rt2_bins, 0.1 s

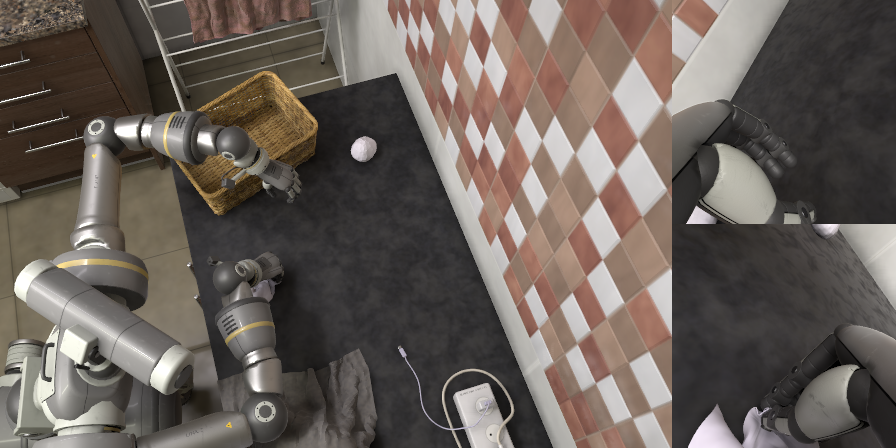R 564 259 13, 0 0 -100, 76 65 0, 0, tips 12 32 105, 18 40 105, 4 39 106, -11 38 103, -24 40 92. L 620 404 134, 0 0 -100, -93 38 0, 28, tips 13 -19 105, 18 -60 105, 3 -60 105, -10 -60 102, -23 -62 92. Camera 708 -334 1529, 2 42 -91, 99 -10 -2

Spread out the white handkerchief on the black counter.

0 128 128 132 128 128 128 254 128 128 128 128 128 128 128 128 128 128 128 128 128 128 128 128 128 128 128 128 128 166 128 128 128 128 128 128 128 128 128 128 128 128 128 128 128
